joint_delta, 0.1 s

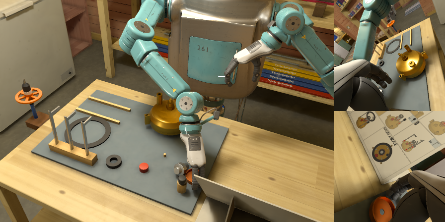R joints 101 2 -117 67 69 -43 63, 615 37 29, 0 0 -100, 94 34 0, 64, tips 15 7 124, 21 85 125, 4 87 125. L joints 69 40 -32 137 86 -98 21, 357 121 226, 0 0 -100, -47 88 0, 71, tips 15 -4 125, 21 -90 125, 4 -90 126. Torso joints 288. Base. Camera 1243 112 792, -75 -20 -64, -27 96 1

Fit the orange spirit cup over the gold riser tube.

R493501505500490497503492t500505500i500495500m500495500 L500500500500500500500501t499500500i500500500m500500500 B500500500
